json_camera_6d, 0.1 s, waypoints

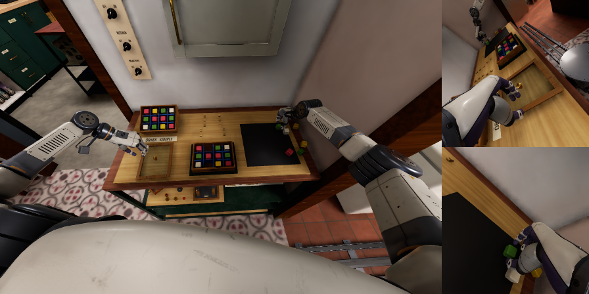R 327 -125 820, 0 58 81, -16 -80 58, 20, tips 15 22 125, 15 71 126, 6 44 74, -10 41 66, -22 39 59. L -379 30 683, 0 58 82, -99 10 -7, 25, tips 14 -27 124, 24 -67 125, 7 -67 126, -10 -40 66, -21 -39 60. Base. Camera 643, 0 -58 -81
{"right": {"position": [0.327, -0.125, 0.820], "rotation": [-0.987, 0.133, -0.094, -0.163, -0.801, 0.576], "gripper": 0.020, "thumb": [0.015, 0.022, 0.125], "index": [0.015, 0.071, 0.126], "middle": [0.006, 0.044, 0.074], "ring": [-0.010, 0.041, 0.066], "little": [-0.022, 0.039, 0.059]}, "left": {"position": [-0.379, 0.030, 0.683], "rotation": [0.125, 0.809, -0.575, -0.992, 0.102, -0.072], "gripper": 0.025, "thumb": [0.014, -0.027, 0.124], "index": [0.024, -0.067, 0.125], "middle": [0.007, -0.067, 0.126], "ring": [-0.010, -0.040, 0.066], "little": [-0.021, -0.039, 0.060]}, "base": [0.000, 0.000, 0.000]}

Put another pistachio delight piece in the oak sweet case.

{"right": {"position": [0.327, -0.125, 0.821], "rotation": [-0.988, 0.128, -0.091, -0.157, -0.803, 0.575], "gripper": 0.020, "thumb": [0.015, 0.023, 0.125], "index": [0.015, 0.071, 0.126], "middle": [0.006, 0.044, 0.074], "ring": [-0.010, 0.041, 0.066], "little": [-0.021, 0.039, 0.059]}, "left": {"position": [-0.379, 0.030, 0.682], "rotation": [0.125, 0.809, -0.574, -0.992, 0.102, -0.072], "gripper": 0.026, "thumb": [0.015, -0.027, 0.124], "index": [0.024, -0.068, 0.125], "middle": [0.007, -0.067, 0.126], "ring": [-0.010, -0.040, 0.066], "little": [-0.021, -0.039, 0.060]}, "base": [0.000, -0.001, 0.000]}
